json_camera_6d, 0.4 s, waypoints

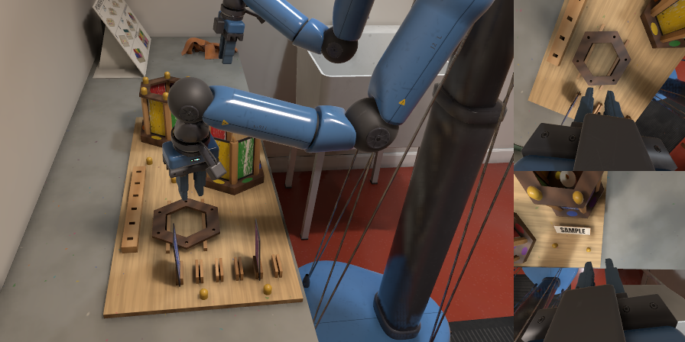R -93 -338 1344, -19 77 61, -37 -64 68, 23. L -132 37 912, -10 70 71, 90 -24 36, 23. Base. Camera 726, 4 -82 -58
{"right": {"position": [-0.093, -0.338, 1.344], "rotation": [-0.910, 0.099, -0.403, -0.369, -0.635, 0.678], "gripper": 0.023}, "left": {"position": [-0.132, 0.037, 0.912], "rotation": [-0.420, -0.678, 0.603, 0.902, -0.239, 0.360], "gripper": 0.023}, "base": [0.000, 0.000, 0.000]}

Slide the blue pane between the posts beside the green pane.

{"right": {"position": [-0.093, -0.338, 1.344], "rotation": [-0.910, 0.099, -0.402, -0.369, -0.636, 0.678], "gripper": 0.023}, "left": {"position": [-0.152, 0.100, 0.844], "rotation": [-0.124, -0.748, 0.652, 0.990, -0.045, 0.136], "gripper": 0.023}, "base": [0.000, 0.000, 0.000]}
